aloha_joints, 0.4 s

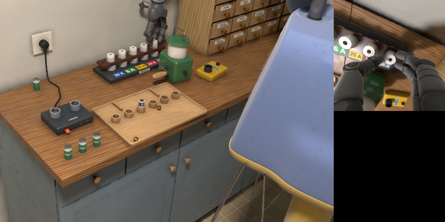R joints 130 33 -142 106 -55 23 -118, 768 -281 958, 1 1 -100, 6 -100 -1, 30, tips 0 -27 176, 15 26 178, -15 26 178. Torso joints 629. Camera -201 1221 1817, 41 -71 -57, -83 -55 9
[2.262, 0.584, -2.474, 1.854, -0.959, 0.404, -2.064, 0.20, 0.000, -0.027, 0.176, 0.015, 0.026, 0.178, -0.015, 0.026, 0.178, 0.629]

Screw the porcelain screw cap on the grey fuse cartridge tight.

[2.298, 0.535, -2.564, 1.860, -0.866, 0.430, -2.776, 0.20, 0.000, -0.027, 0.177, 0.015, 0.025, 0.178, -0.015, 0.025, 0.178, 0.628]
